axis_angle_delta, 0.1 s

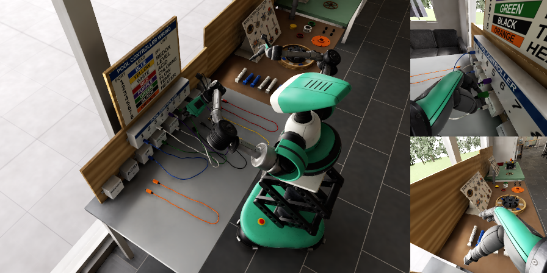R 495 -399 263, 70 1 -71, 0 -100 0, 96, tips 15 -12 123, 21 106 124, 4 106 125, -13 107 122, -28 104 102. L 629 148 212, 64 0 -77, -2 -100 -1, 2, tips 16 -36 124, 16 -61 125, 7 -45 64, -11 -43 57, -22 -42 51. Base. Camera -14 975 1353, 32 -52 -79, -85 -53 0

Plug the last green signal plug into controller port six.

right thumb: 0.0 0.0 0.0; index: 0.0 0.0 0.0; middle: 0.0 0.0 0.0; ring: 0.0 0.0 0.0; little: 0.0 0.0 0.0
left position: 0.1 0.0 -0.1; rotation: -0.22 0.97 0.00 1.6; gripper: 0.0; thumb: 0.1 -0.6 -0.2; index: 0.1 0.7 -0.2; middle: 0.0 0.0 0.0; ring: 0.0 0.0 0.0; little: 0.1 0.1 0.1
base: 0.0 0.0 0.0
